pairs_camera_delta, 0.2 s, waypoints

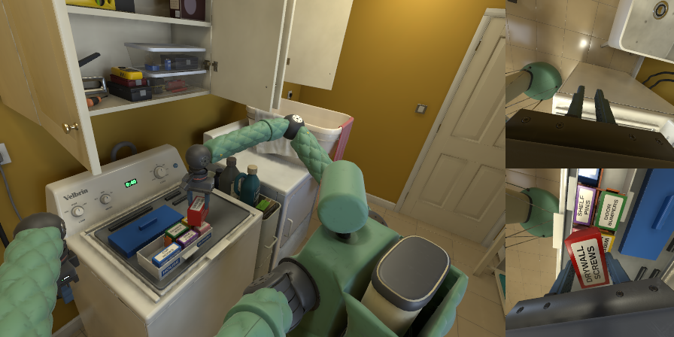R -212 140 993, -10 87 48, -98 -16 10, 54. L -478 321 648, -10 87 48, -83 -34 45, 20. Base. Camera 785, 10 -87 -48

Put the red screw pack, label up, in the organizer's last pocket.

R: position x=-36 y=+15 z=-37 rotation rx=-0.6 ry=+6.0 rz=+3.7 grip=-3 | L: position x=+1 y=+0 z=+0 rotation rx=+0.0 ry=+0.0 rz=+0.1 | base forward=+0 left=+0 turn_left=+0.0
